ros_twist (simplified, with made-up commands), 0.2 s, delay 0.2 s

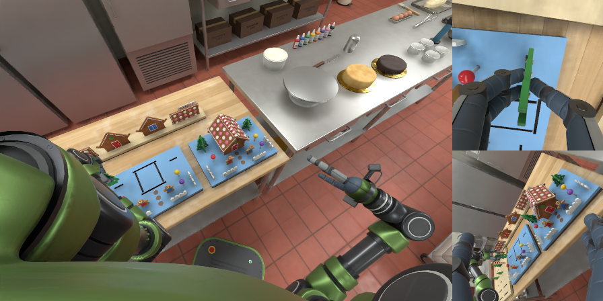R 416 -192 1197, 57 74 -36, 22 -56 -80, 126, tips 0 -75 146, 12 74 147, -12 74 147. L 269 598 960, -6 -6 -100, 70 71 -8, 1, tips 0 9 145, 12 -9 146, -12 -9 146. Base. Camera 97 18 1723, 50 13 -86, 26 -97 0

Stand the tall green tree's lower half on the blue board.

right_twist: {linear: {x: 0.000, y: 0.000, z: 0.000}, angular: {x: 0.00, y: 0.00, z: 0.00}}
right_gripper: {position: 0.126}
right_thumb: {thumb_x: 0.000, thumb_y: 0.000, thumb_z: 0.000}
right_index: {index_x: 0.000, index_y: 0.000, index_z: 0.000}
right_middle: {middle_x: 0.000, middle_y: 0.000, middle_z: 0.000}
left_twist: {linear: {x: 0.001, y: -0.002, z: -0.004}, angular: {x: 0.00, y: 0.00, z: 0.00}}
left_gripper: {position: 0.000}
left_thumb: {thumb_x: 0.000, thumb_y: 0.000, thumb_z: 0.000}
left_index: {index_x: 0.000, index_y: 0.000, index_z: 0.000}
left_middle: {middle_x: 0.000, middle_y: 0.000, middle_z: 0.000}
cmd_vel: {linear: {x: 0.000, y: 0.000}, angular: {z: 0.00}}
